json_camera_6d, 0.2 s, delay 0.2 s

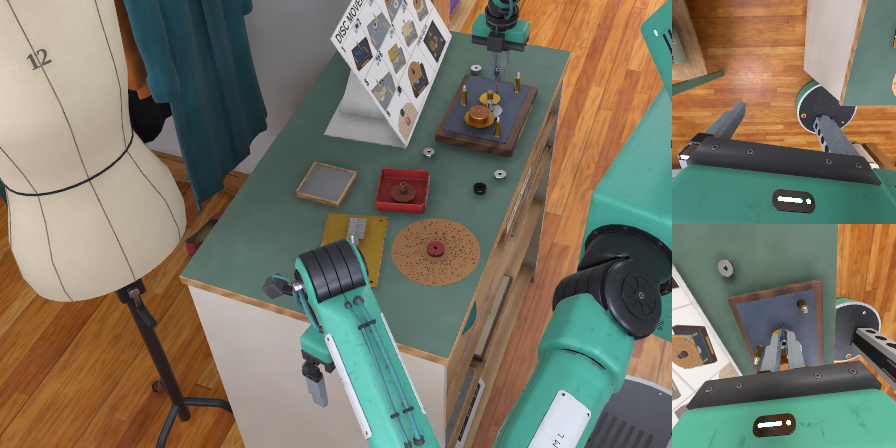R 352 -334 1772, 9 68 73, 91 24 -34, 11. L 13 201 1156, 9 67 73, 57 -64 52, 110. Base. Camera 1209, -9 -67 -73
{"right": {"position": [0.352, -0.334, 1.772], "rotation": [0.403, -0.695, 0.595, 0.910, 0.239, -0.339], "gripper": 0.011}, "left": {"position": [0.013, 0.201, 1.156], "rotation": [-0.815, -0.374, 0.442, 0.572, -0.638, 0.516], "gripper": 0.110}, "base": [0.000, 0.000, 0.000]}

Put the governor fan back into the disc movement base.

{"right": {"position": [0.354, -0.326, 1.783], "rotation": [0.403, -0.695, 0.595, 0.910, 0.238, -0.338], "gripper": 0.000}, "left": {"position": [0.013, 0.201, 1.156], "rotation": [-0.815, -0.375, 0.441, 0.572, -0.637, 0.516], "gripper": 0.110}, "base": [0.000, 0.000, 0.000]}
